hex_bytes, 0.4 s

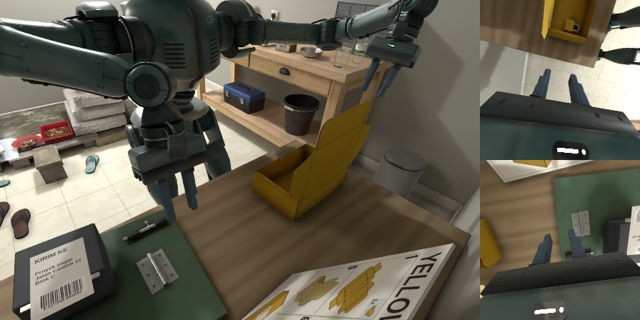R -92 331 311, 15 96 -25, -76 -5 -65, 33. L 364 232 659, -26 95 -18, -65 -4 76, 36. Base. Camera 1286, 2 59 81, 100 -3 0

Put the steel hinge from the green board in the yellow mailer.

744AA9A927647ED7D2B44800800800800800800ACC800800800
